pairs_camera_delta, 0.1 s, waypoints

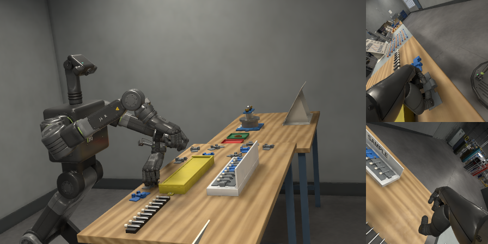R -37 106 1396, 11 98 18, 99 -8 -15, 21, tips 17 22 106, 17 73 107, 6 44 74, -10 40 66, -22 39 60. L -135 275 1788, 10 98 17, 45 -20 87, 8, tips 18 -30 106, 18 -62 107, 6 -43 71, -10 -40 63, -21 -39 57. Base. Camera 580, -11 -98 -18

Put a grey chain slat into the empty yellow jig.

R: position x=+0 y=+0 z=-1 grip=+1 thumb thumb_x=+0 thumb_y=+0 thumb_z=+0 index index_x=+0 index_y=+0 index_z=+0 middle middle_x=+0 middle_y=+1 middle_z=+0 ring ring_x=+0 ring_y=+0 ring_z=+1 little little_x=+0 little_y=+0 little_z=+0 | L: position x=+9 y=-52 z=-19 rotation rx=-1.3 ry=-13.1 rz=-2.3 grip=-8 thumb thumb_x=+0 thumb_y=-6 thumb_z=-3 index index_x=+1 index_y=+7 index_z=-3 middle middle_x=+0 middle_y=+0 middle_z=-2 ring ring_x=+0 ring_y=+0 ring_z=-3 little little_x=+1 little_y=-1 little_z=-2
